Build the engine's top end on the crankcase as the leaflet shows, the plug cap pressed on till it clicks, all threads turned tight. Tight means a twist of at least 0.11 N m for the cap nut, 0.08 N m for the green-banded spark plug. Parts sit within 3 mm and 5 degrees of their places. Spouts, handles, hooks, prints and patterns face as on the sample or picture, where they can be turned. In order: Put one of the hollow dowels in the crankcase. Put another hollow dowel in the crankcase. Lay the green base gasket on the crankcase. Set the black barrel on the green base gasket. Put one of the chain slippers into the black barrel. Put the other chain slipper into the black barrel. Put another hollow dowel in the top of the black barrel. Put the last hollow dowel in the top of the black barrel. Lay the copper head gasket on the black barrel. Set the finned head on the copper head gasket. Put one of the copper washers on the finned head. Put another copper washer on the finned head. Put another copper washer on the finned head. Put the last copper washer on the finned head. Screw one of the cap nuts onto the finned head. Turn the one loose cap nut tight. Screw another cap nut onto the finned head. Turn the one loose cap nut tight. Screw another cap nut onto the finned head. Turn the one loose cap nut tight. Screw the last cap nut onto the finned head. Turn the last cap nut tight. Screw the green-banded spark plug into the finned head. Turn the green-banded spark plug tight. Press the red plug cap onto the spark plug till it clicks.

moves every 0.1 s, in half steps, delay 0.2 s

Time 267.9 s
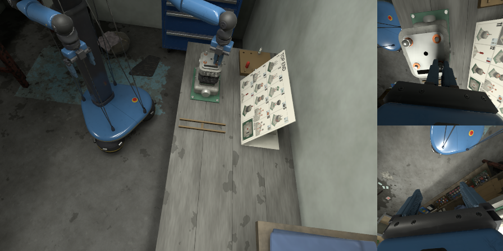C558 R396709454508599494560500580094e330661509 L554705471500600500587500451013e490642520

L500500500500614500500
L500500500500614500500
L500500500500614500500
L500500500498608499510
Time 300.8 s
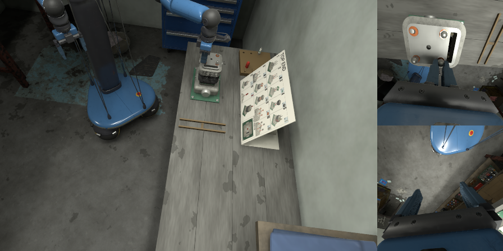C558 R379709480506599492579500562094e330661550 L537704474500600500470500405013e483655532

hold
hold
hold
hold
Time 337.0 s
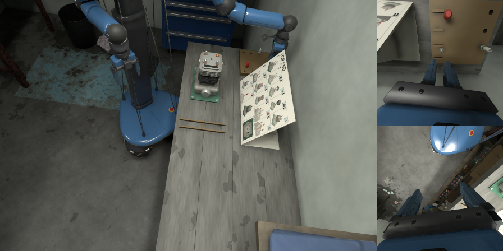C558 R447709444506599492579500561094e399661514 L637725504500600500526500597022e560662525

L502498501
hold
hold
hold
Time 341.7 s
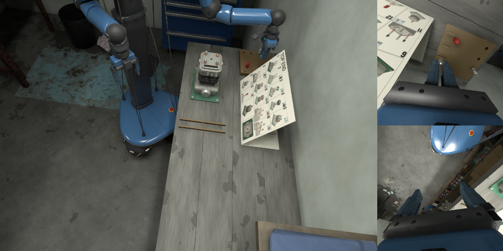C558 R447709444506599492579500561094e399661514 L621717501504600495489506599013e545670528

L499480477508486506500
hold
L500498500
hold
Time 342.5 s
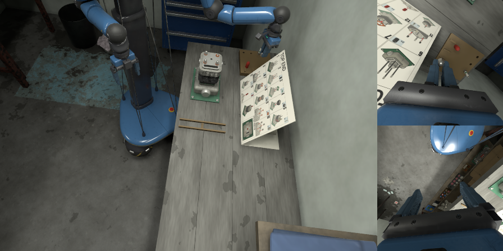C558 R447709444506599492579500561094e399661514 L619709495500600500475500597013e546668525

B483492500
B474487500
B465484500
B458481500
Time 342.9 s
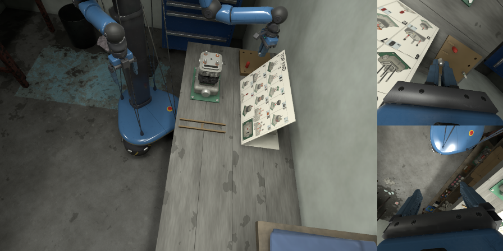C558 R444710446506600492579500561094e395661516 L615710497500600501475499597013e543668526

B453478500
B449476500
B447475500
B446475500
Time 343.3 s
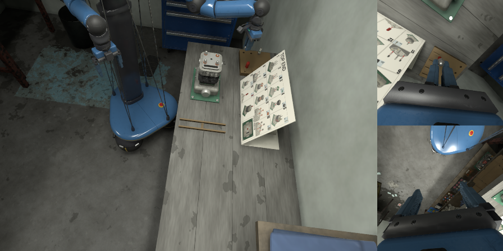C558 R424709457506599492579500561094e378661525 L595709507500600500475500597013e526668535

B447475500
B449476499
B453478499
B457480500
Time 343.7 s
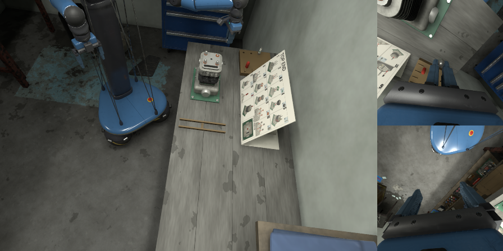C558 R400709469506599492579500561094e354661537 L571709519500600500475500597013e502668548

B464483501
B471487500
B480491500
B488495500
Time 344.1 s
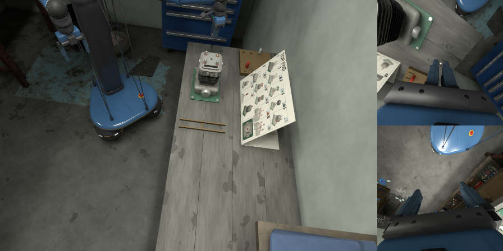C558 R382709478507599492579500561094e335660547 L553709529501600500475500597013e483668557

hold
hold
hold
hold
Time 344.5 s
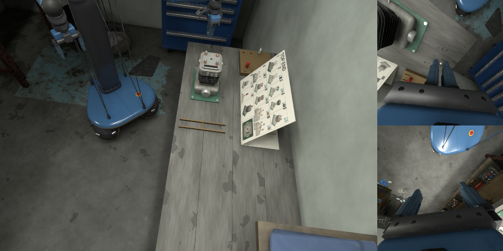C558 R378709480507599492579500561094e330660550 L549709531500600500475500597013e477668560

hold
hold
L501492482500484500500 B500500500
L506488460500468500500
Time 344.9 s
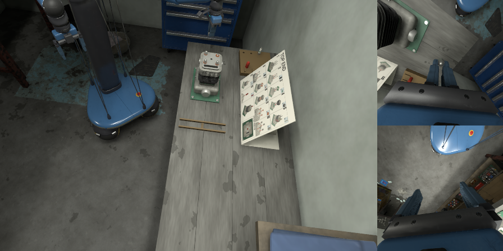C558 R379709480506599492579500561094e330661550 L550710531500600500475500597013e478668560

L510486439500454500500
L513484430500444500500
L512482427500442500500
L510478426498442499500
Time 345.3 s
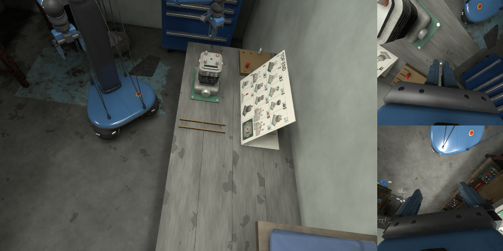C558 R379709480506599492579500561094e330661550 L551707521500600501450499586013e481666556

L508476425498440499500
L508474425498440499500
L509478428498442499500
L510484435498446499500
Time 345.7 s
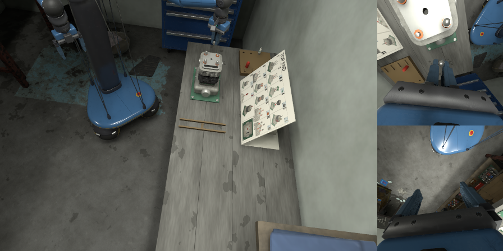C558 R379709480506599492579500561094e330661550 L553702504500600501417500556013e487661547

L509492450500456500500
L504498468500468500500
L503500481498478499500
L501500489498486499500
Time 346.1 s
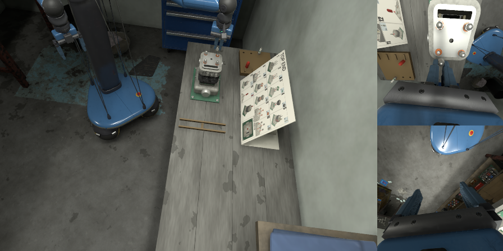C558 R379709480506599492579500561094e330661550 L555700491500600501402500522013e492654539

L500500496500492500500
L499502497500496500500
L499502497500498500500
hold
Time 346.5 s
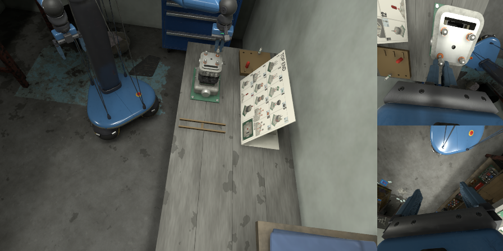C558 R379709480506599492579500561094e330661550 L555700489500600500401500512013e492653537

hold
hold
L503510499
L505520498
L503520499
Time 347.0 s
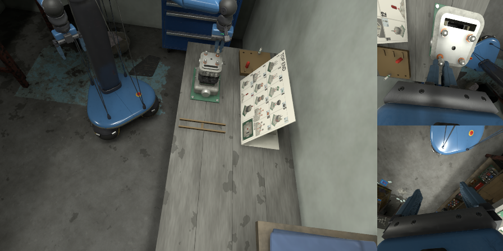C558 R379709480506599492579500561094e330661550 L555700489500600500401500512013e492653537

L501516498
L500510500
hold
hold
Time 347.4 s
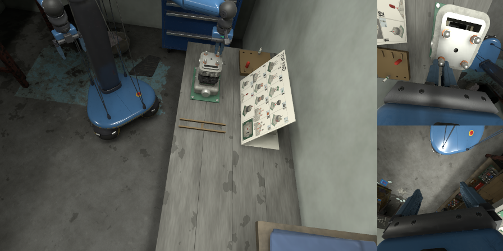C558 R379709480506599492579500561094e330661550 L556704489500600500401500512013e493652537

hold
L504504497500546500500
L506504497500592500500
L507504495500610500500
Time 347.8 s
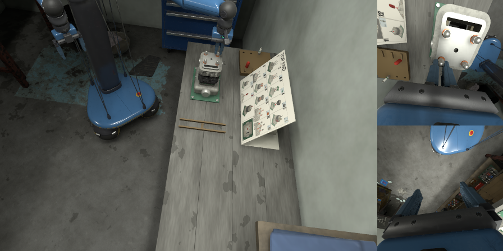C558 R379709480506599492579500561094e330661550 L556704489500600500401500516013e493652537

L506504494500612500500
L505504491500612500500
L502504492500612500500
L500502491500612500500
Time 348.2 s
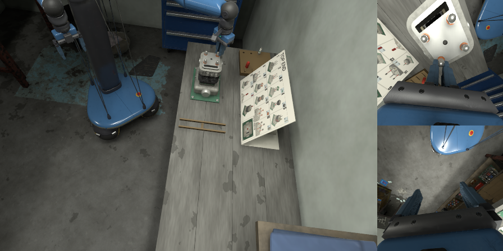C558 R379709480506599492579500561094e330661550 L558704488500600500444500583013e494651536

L498502490500612500500
L496502491500612500500
L495502493500610500500
L492502494500610500500
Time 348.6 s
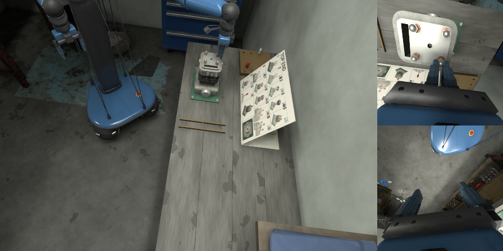C558 R379709480506599492579500561094e330661550 L558704486500600500525500597013e495649535

L491502495500612500500
L490502497500612500500
L489502499500612500500
L490502502500612500500
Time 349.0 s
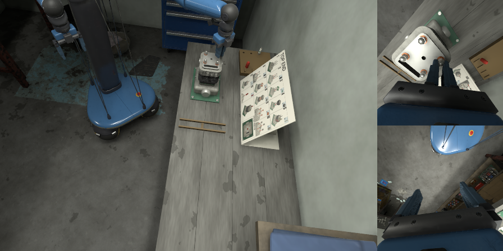C558 R379709480506599492579500561094e330661550 L557704484500600500589500546013e495649534

L490502502501610498500
L491502504501610498500
L492502507500612500500
L494502508500610500500
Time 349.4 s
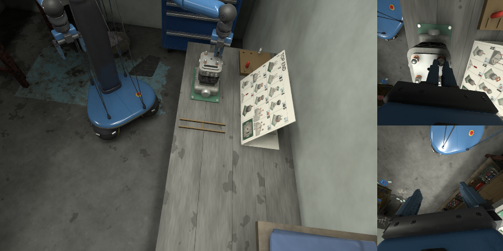C558 R379709480506599492579500561094e330661550 L555704484500600500594500465013e493650534

L495502509500610500500
L497502510500610500500
L499502511500610500500
L502502510500610500500
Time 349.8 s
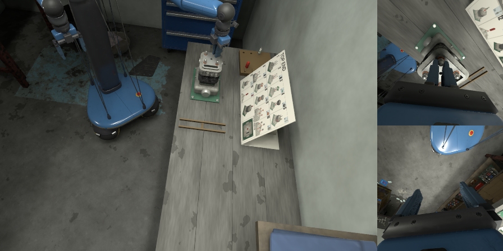C558 R378709480506599492579500561094e330661550 L553704485500600500536500407013e492652535

L504502509500602500510
L503502506500564500509
L503500504500522500500
L502500501
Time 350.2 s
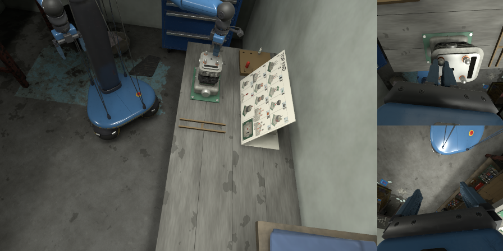C558 R378709480506599492579500561094e330661550 L553704487500600500461500408013e491653537

hold
hold
hold
L501498498500452500500
L505498498500404500500
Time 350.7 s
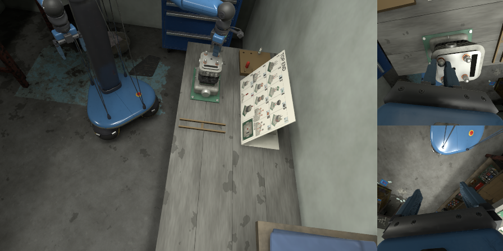C558 R379709480506599492579500561094e330661550 L554704487499600500457500410022e491653537

L506500497500386500500
L506500497500386500500
L508498498500386500500
L507498499500386500500
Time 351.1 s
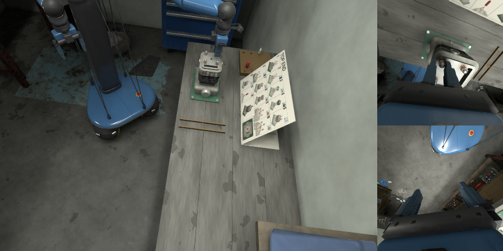C558 R379709480506599492579500561094e330661550 L554704487500600500514500401022e492652536

L503498499500384500500
L501498498500384500500
L501498498500386500500
L500500500500386500500
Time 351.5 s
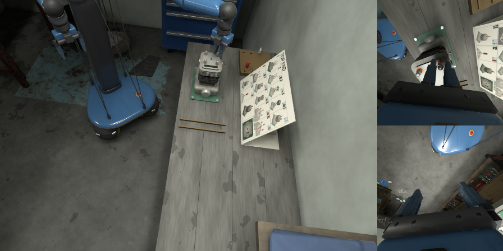C558 R379709480506599492579500561094e330661550 L556704486500600500585500447022e493652536

L500500500500386500500
L500500500499386502500
L500498500499386502500
L499498502500386500500
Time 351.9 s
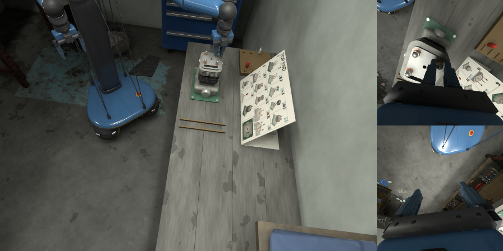C558 R379709480506599492579500561094e330661550 L556704486500600500595500530022e493651536

L500500500500386500500
L498500499500384500500
L500500500500384500500
L500500500500386500500
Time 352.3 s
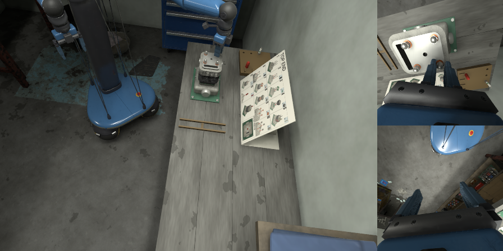C558 R379709480506599492579500561094e330661550 L556704486500600500538500592022e493651536

L500500500499386502500
L500498500499386502500
L499498502500386500500
L499500502500386500500
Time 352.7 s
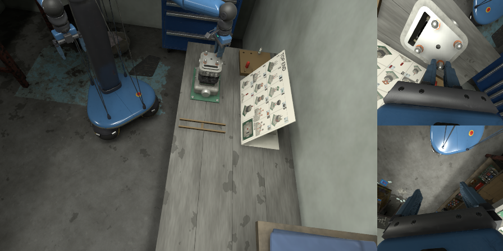C558 R379709480506599492579500561094e330661550 L556704486500600500454500589022e493651536

L500500500500384500500
L500500500500392500478
L500500500500434500500
L500500500500478500500
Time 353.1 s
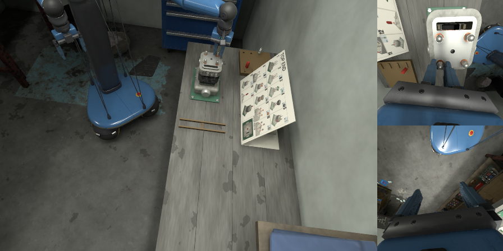C558 R379709480506599492579500561094e330661550 L556704486500600500402500521022e493651536

hold
hold
hold
L500498500500508500500
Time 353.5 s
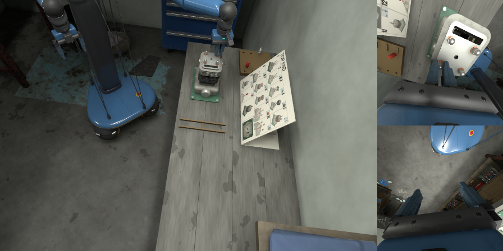C558 R379709480506599492579500561094e330661550 L556704486500600500400500492013e493651536

L500498500500548500500
L500498500500592500500
L500498500500610500500
L500498500500614500500
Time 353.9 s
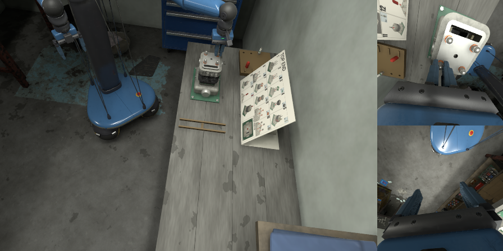C558 R379709480506599492579500561094e330661550 L556704486500600500400500508013e493651536

L500498500498616499500
L500498500498616499500
L500498500501614498500
L500498500501614498500
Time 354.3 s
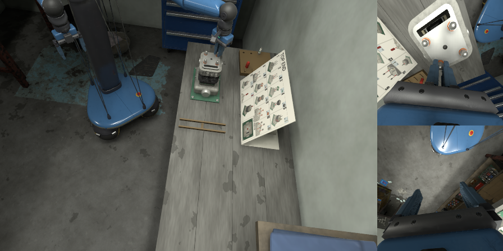C558 R379709480506599492579500561094e330661550 L556704486500600500441500580013e493651536

L500498500500616500500
L499498502500616500500
L499498502500614500500
L499498502500614500500
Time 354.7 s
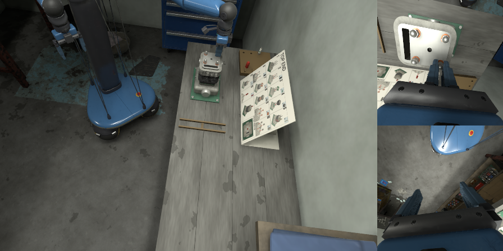C558 R379709480506599492579500561094e330661550 L556704486500600500524500597013e493651536

L499498502500616500500
L499498502500616500500
L499498502500616500500
L499498502500614500500
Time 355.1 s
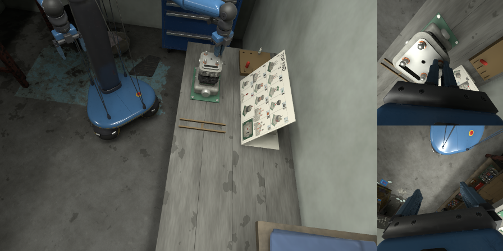C558 R379709480506599492579500561094e330661550 L556704486500600500590500544013e493651536

L499498502500614500500
L499498502498616499500
L500498500498616499500
L502498501501614498500
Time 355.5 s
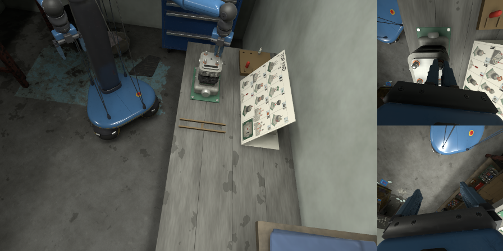C558 R379709480506599492579500561094e330661550 L556704486500600500591500460013e493651535

L502498501501614498500
L502498501500616500500
L502498501500614500500
L502498501498606499510
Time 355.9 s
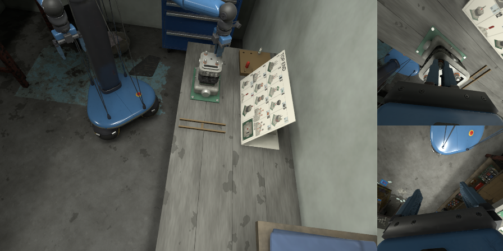C558 R379709480506599492579500561094e330661550 L556704486500600500527500404013e493651536

L500498500498566499509
L500498500500524500500
hold
hold
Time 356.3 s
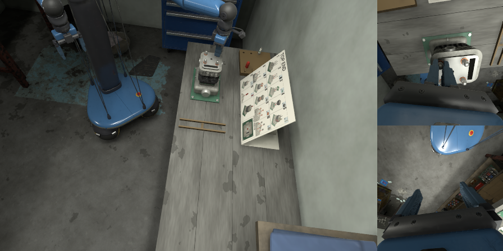C558 R379709480506599492579500561094e330661550 L556704486500600500458500409013e493651536

hold
hold
hold
L500500500500452500500
L500500500500404500500
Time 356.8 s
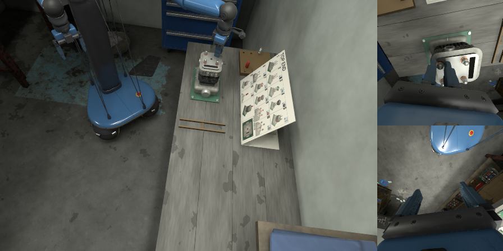C558 R379709480506599492579500561094e330661550 L556704486500600500456500410022e493651535

L500500500500388500500
L499500502500386500500
L499498502500384500500
L500498500500384500500
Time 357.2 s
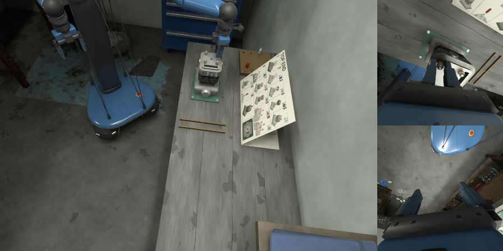C558 R379709480506599492579500561094e330661550 L556704486500600500522500403022e493651536

L500500500500386500500
L500500500500386500500
L500500500500386500500
L500500500500386500500
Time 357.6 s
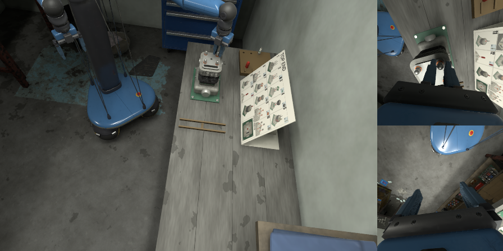C558 R379709480506599492579500561094e330661550 L556704486500600500589500455022e493652536

L500500500499386502500
L500498500499386502500
L500498500500384500500
L500498500500384500500
